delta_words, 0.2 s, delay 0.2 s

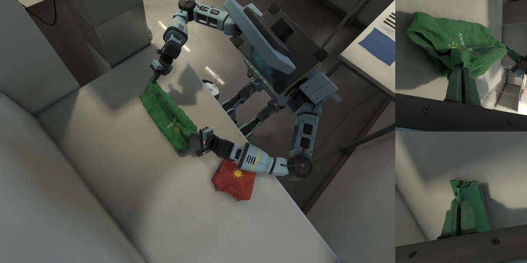R -166 1016 737, -51 79 -34, 65 61 45, 3. L 61 998 412, -61 57 54, -13 -75 64, 2. Base. Camera 1117, 7 92 39, 100 -8 0

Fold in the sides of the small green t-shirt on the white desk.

R right 24 down 32 away 18 tipnear 3 tipleft 4 close 3 L right 24 down 34 away 16 tipnear 1 ccw 1 tipright 3 close 1 B500500500
